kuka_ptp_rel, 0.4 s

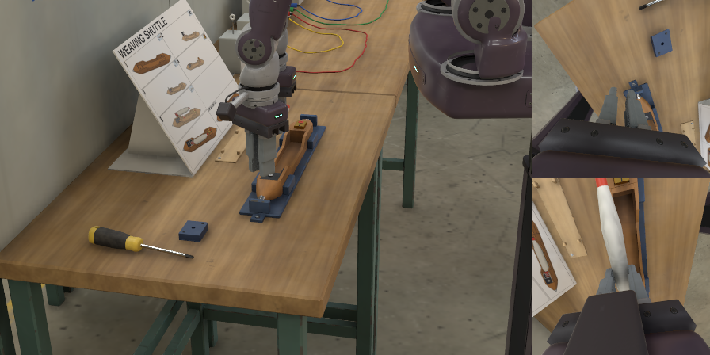R joints -13 34 37 91 -2 18 117, 418 -110 101, 0 -1 -100, -98 21 0, 26. L joints -6 32 31 97 0 20 -130, 424 152 133, 0 0 -100, 70 -72 0, 18. Torso joints 882. Base. Camera 329 1565 793, 6 -90 -43, -100 -5 -3

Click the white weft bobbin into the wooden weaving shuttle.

R: PTP_REL {A1 -3.59, A2 2.02, A3 1.84, A4 -0.30, A5 -0.14, A6 -3.54, A7 3.74}
R: GRIP(0.0)
L: PTP_REL {A1 0.01, A2 0.05, A3 -0.02, A4 -0.05, A5 0.00, A6 0.03, A7 -0.01}
